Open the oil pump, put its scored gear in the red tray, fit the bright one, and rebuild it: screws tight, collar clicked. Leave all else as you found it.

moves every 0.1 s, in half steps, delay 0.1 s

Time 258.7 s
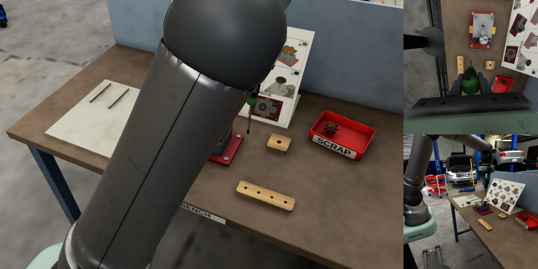C545 R523607404500600501512499599033e504532316

R471496535497392499500e535528523
R473498534500394500500e535530523
R473500534501394502500e533532524
R475498534500394500500e533534528
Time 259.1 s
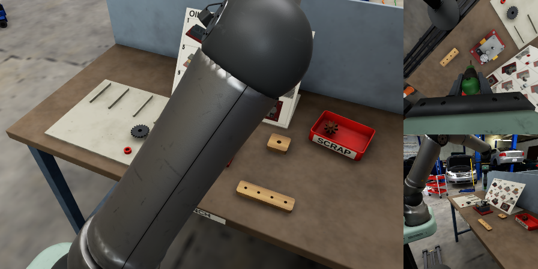C545 R518606410500600500444500583033e509536320

R475498534500394500500e531534531
R473498534500392500500e528536532
R473498534500392500500e523538536
R473500534500394500500e519538538
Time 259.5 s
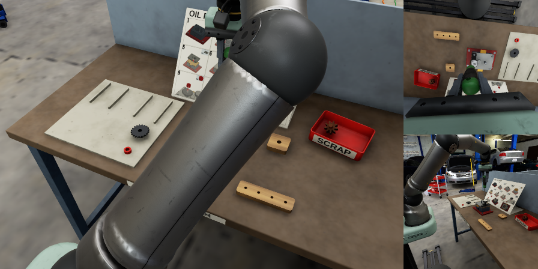C545 R512606418500600500401500515033e516544327

R473500534500394500500e517538538
R472498533500394500500e514538540
R472498533500392500500e507538540
R475498534500392500500e504536542
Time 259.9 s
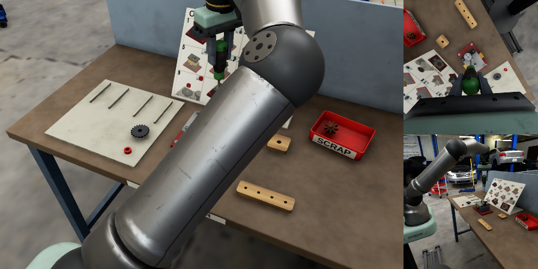C545 R506605425500600500421500439033e520553335

R473500534500394500500e500536543
R473502534502394499500e497534542
R473502534502392499500e493534542
R475504534500392500500e489532543
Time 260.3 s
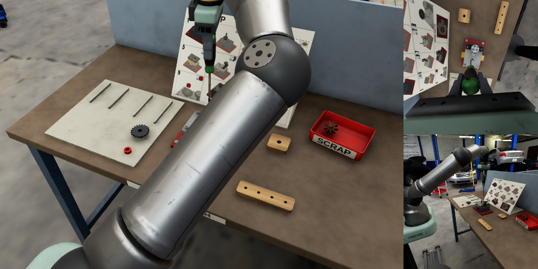C545 R500605433500600500491500400033e520561345

R475510534500394500500e488532541
R472518533500396500500e487532537
R475524529500404500500e488532535
R483530522500430500500e496528523
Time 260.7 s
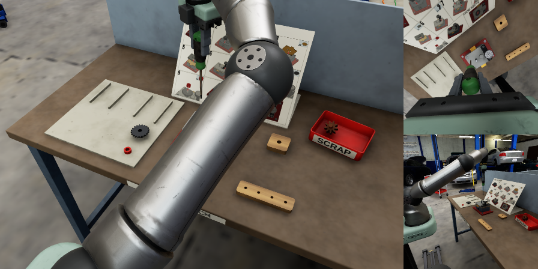C545 R494609441500600500571500430033e517570356

R490532513502458499500e503522512
R496526506502482499500
R498518501
R500514500
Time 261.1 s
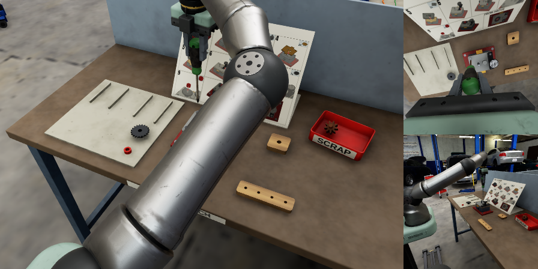C545 R493614443500600500583500445033e517573358

R502510499
hold
R500500500500498500500
hold
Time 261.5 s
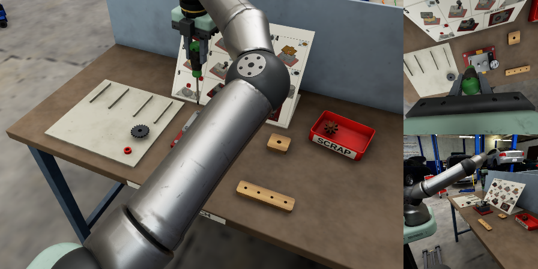C545 R493616443500600500583500445033e518574357

hold
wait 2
Re488470492
Re477446485
Re471442486
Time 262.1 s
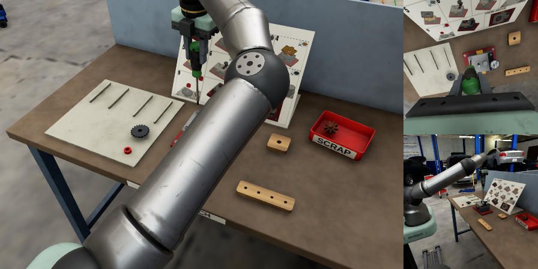C545 R493617443500600500584500445033e517571357

Re467446487
Re463448489
Re460450492
Re458456493
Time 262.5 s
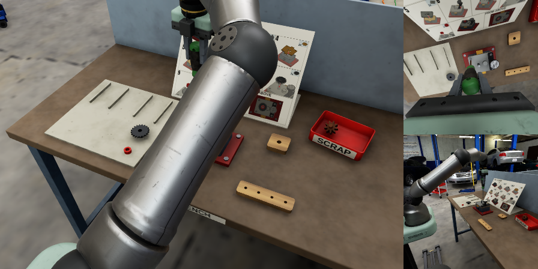C545 R493616443500600500584500445033e510559354

Re457460495
Re455464496
Re454468499
Re453472501
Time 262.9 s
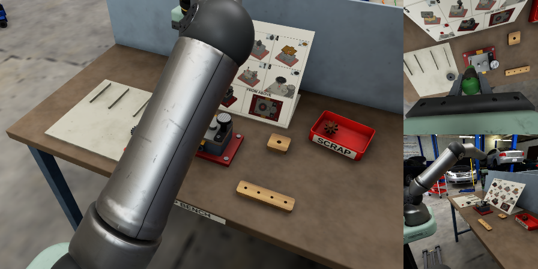C545 R493616443500600500584500445033e501550353

Re453474501
R500498500500500500500e454478503
Re455482505
R500500500e455484505
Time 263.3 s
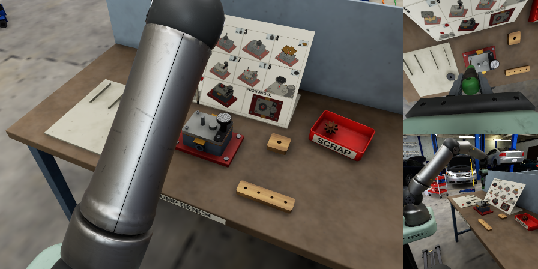C545 R493616443500600500584500445033e490545353

Re465488503
hold
hold
hold
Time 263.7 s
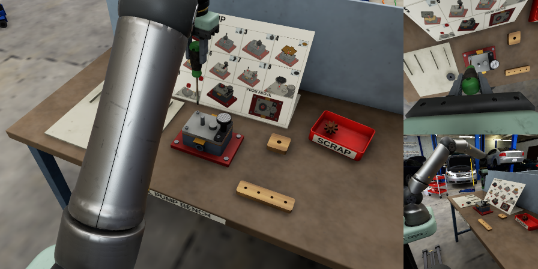C545 R493616443500600500584500445033e483542354

R500506500
R500514500
R500520500
R502522499
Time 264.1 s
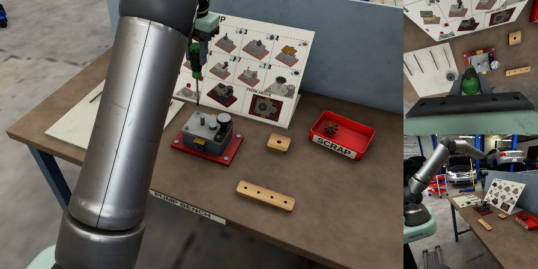C545 R493618443500600500584500445033e484543354

R502520499
R500516500
R500514500
R500514500
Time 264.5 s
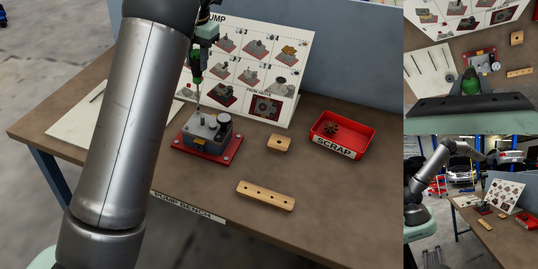C545 R493622443500600500584500445033e484543355

hold
hold
hold
R500506500500548500500
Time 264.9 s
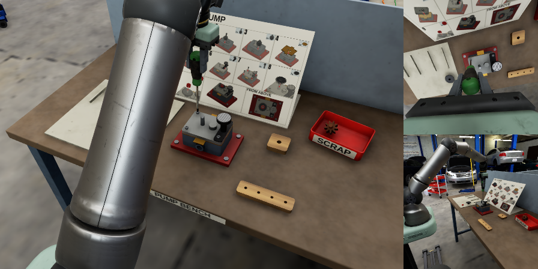C545 R493623443500600500584500445033e485544355

R500506500500596500500
R498506501499612498500
R498504501499612498500
R500504500500614500500
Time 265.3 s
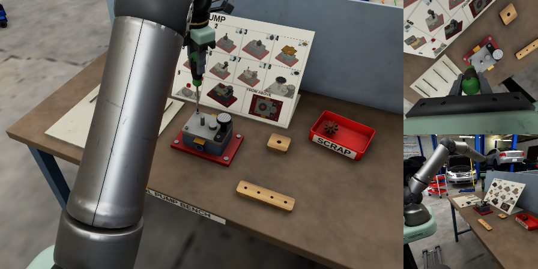C545 R493624443500600500541500409033e481543356

R501504502500614500500
R501504502498614501500
R500504500499614498500
R500504500499614498500e466500507
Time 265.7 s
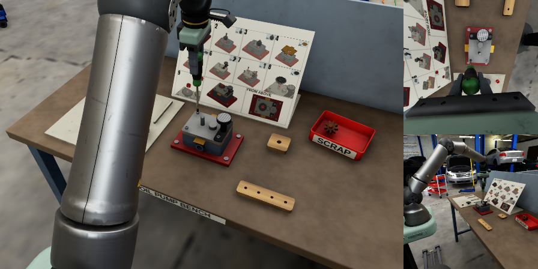C545 R493624443499600500458500409033e476543357

R500504500500614500500
R500504500498612501500
R500504500499614498500
R500504500499614498500
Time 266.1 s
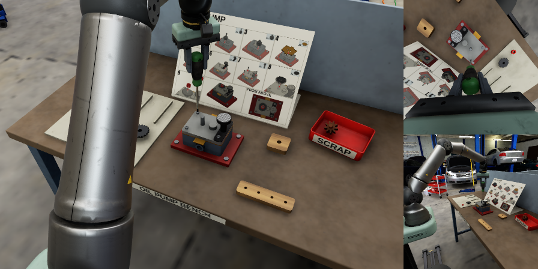C545 R493624443499600500404499472033e470542358

R500504500500614500500
R500504500498614501500
R500504500497612499500
R500504500499612498500
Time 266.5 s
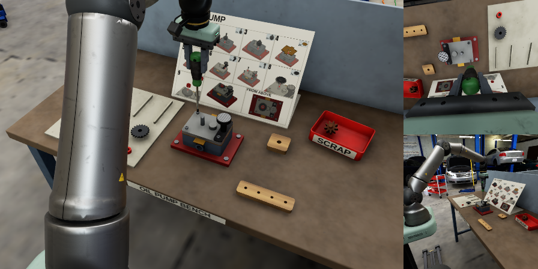C545 R493624443499600500416499555033e465543360

R500504500500614500500
R500504500500614500500
R500504500499614498500e466510511
R500504500499614498500
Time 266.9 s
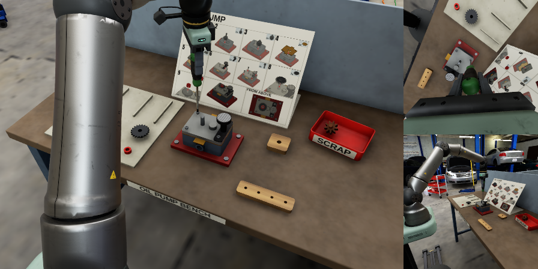C545 R493624443499600500486500599033e460544361

R500504500499614498500
R500504500500614500500
R500502500500606500500
R498494501499566498500
